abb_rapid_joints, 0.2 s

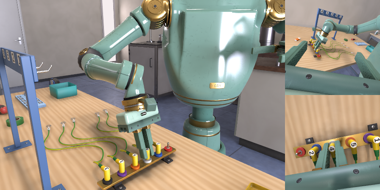R joints 28 55 -37 107 -147 87 -29, 446 -299 45, 24 20 -95, 62 -78 -1, 13. L joints 24 57 -36 133 133 -39 133, 334 68 288, 9 -99 -7, -99 -9 8, 110. Torso joints 393. Camera 953 -331 362, -96 4 -29, 5 100 -1
T_ROB_R: MoveAbsJ [27.6,54.7,-37.2,107.1,-147.4,86.8,-28.8], vmax, fine, tool0;
T_ROB_R: g_MoveTo 12.8;
T_ROB_L: MoveAbsJ [24.2,57.3,-35.9,132.7,132.5,-38.8,133.1], vmax, fine, tool0;
T_ROB_L: g_MoveTo 110.0;
Set_torso [393.4];

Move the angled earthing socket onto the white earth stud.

T_ROB_R: MoveAbsJ [27.6,54.7,-37.2,107.1,-147.3,86.9,-28.8], vmax, fine, tool0;
T_ROB_R: g_MoveTo 29.8;
